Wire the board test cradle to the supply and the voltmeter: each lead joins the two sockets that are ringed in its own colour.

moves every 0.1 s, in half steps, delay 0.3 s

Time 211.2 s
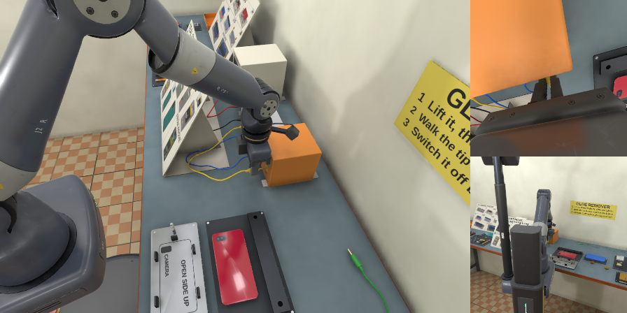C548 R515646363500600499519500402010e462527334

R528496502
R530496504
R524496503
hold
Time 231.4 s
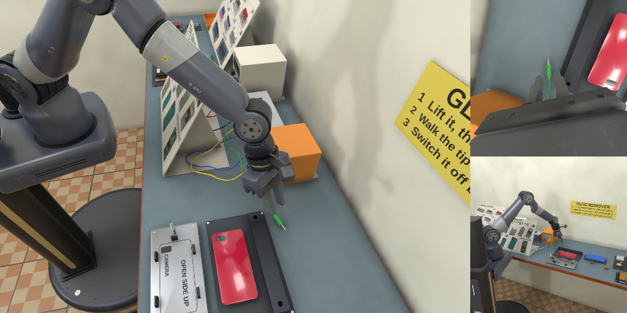C548 R527643331527593473430500429024e451532368

hold
hold
hold
hold
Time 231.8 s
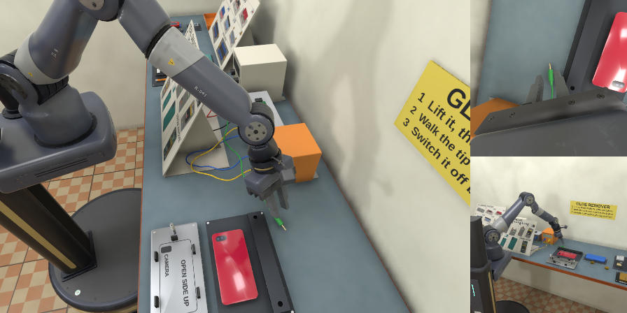C548 R529645330528591470426501433024e453534368

hold
R500498500500502500500
R500498502
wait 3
R498506500
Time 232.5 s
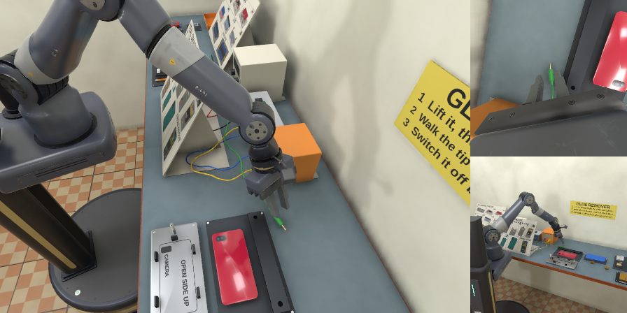C548 R529645331527591470425501433024e453534368

R498516498
R498524498498500502500
R500528500
R500528502
R498524500
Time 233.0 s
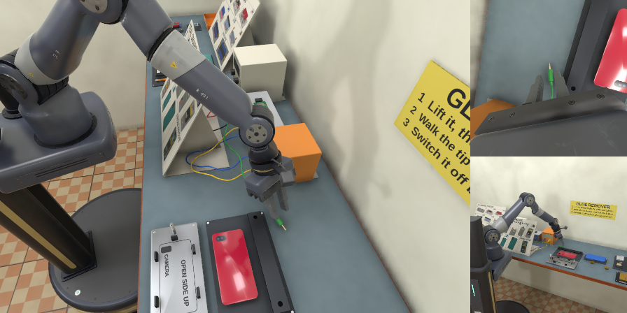C548 R529647330527591470425500433024e454535368

R498520500
R498518500
R500512500
R500508500
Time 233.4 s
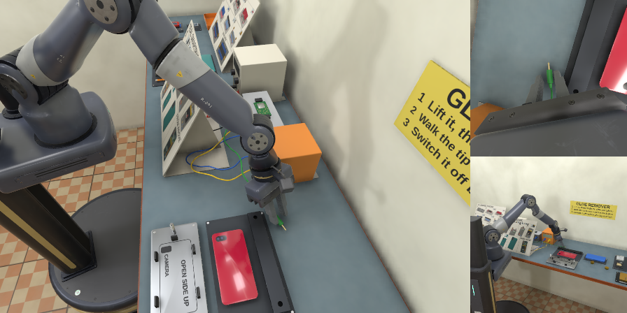C548 R529653330527591469425499433024e456539367

hold
hold
R498502500500500500476
hold
